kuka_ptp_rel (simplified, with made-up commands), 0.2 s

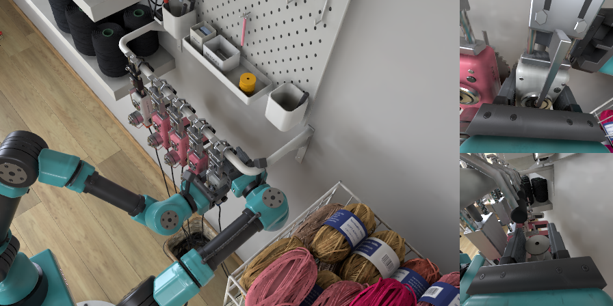R joints -10 43 42 70 82 -83, 730 -33 1356, 0 100 2, 100 0 3, 39. L joints -32 31 107 -130 60 129, 686 -41 1279, 99 15 -6, 15 -99 0, 56. Camera 363 -499 2321, 33 42 -85, 84 -54 6

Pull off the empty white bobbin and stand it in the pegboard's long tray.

R: PTP_REL {A1 -0.03, A2 0.06, A3 -0.38, A4 -0.04, A5 0.11, A6 0.31}
R: GRIP(0.8)
L: PTP_REL {A1 -0.01, A2 0.00, A3 0.03, A4 0.02, A5 -0.01, A6 0.08}
L: GRIP(46.0)
